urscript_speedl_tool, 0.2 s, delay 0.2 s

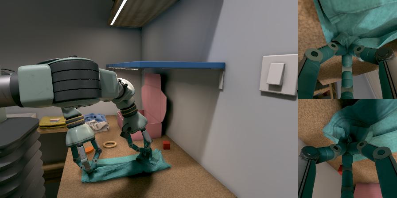R -12 307 664, 35 93 10, -64 16 75, 3, tips 0 -10 144, 8 4 143, -8 5 144. L -197 340 580, 31 94 -16, 72 -12 69, 1, tips 0 9 144, 7 -5 144, -7 -5 144. Base. Camera 385, 0 17 99, 100 -1 0

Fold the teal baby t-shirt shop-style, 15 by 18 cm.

speedl(in_tool([-0.016, 0.052, 0.038, -0.01, 0.26, -0.05]), a=5) # right
rq_move(237) # right
set_thumb([0.000, 0.000, 0.000]) # right
set_index([0.000, 0.000, 0.000]) # right
set_middle([0.000, 0.000, 0.000]) # right
speedl(in_tool([0.032, 0.011, 0.006, 0.02, -0.07, -0.01]), a=5) # left
rq_move(234) # left
set_thumb([0.000, 0.000, 0.000]) # left
set_index([0.000, 0.000, 0.000]) # left
set_middle([0.000, 0.000, 0.000]) # left
set_base([0.000, 0.000, 0.00])
